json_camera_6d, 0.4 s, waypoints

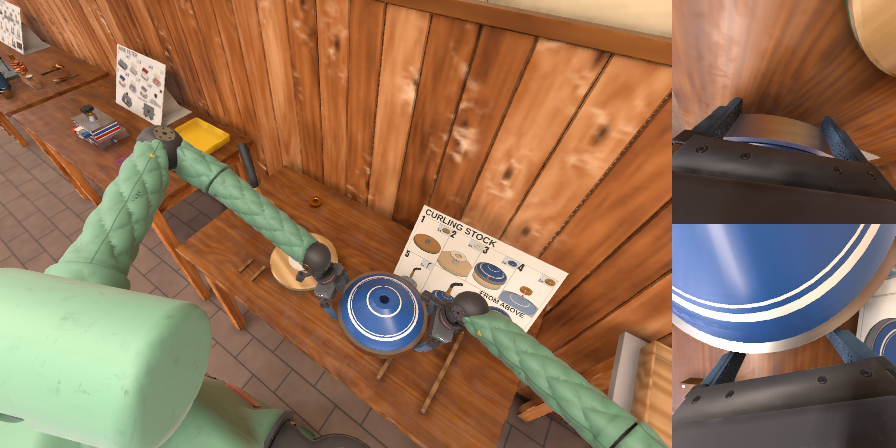R 262 316 985, -35 50 79, 37 -70 61, 110. L 16 241 1048, 35 71 62, 37 -71 60, 110. Base. Camera 1015, -1 -65 -76
{"right": {"position": [0.262, 0.316, 0.985], "rotation": [-0.862, -0.503, -0.059, 0.369, -0.704, 0.606], "gripper": 0.110}, "left": {"position": [0.016, 0.241, 1.048], "rotation": [-0.860, -0.017, 0.510, 0.371, -0.709, 0.600], "gripper": 0.110}, "base": [0.000, 0.000, 0.000]}

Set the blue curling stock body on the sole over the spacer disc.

{"right": {"position": [0.185, 0.245, 1.032], "rotation": [-0.891, -0.425, -0.161, 0.238, -0.738, 0.631], "gripper": 0.110}, "left": {"position": [-0.052, 0.202, 1.068], "rotation": [-0.884, 0.099, 0.456, 0.240, -0.742, 0.626], "gripper": 0.110}, "base": [0.000, 0.000, 0.000]}
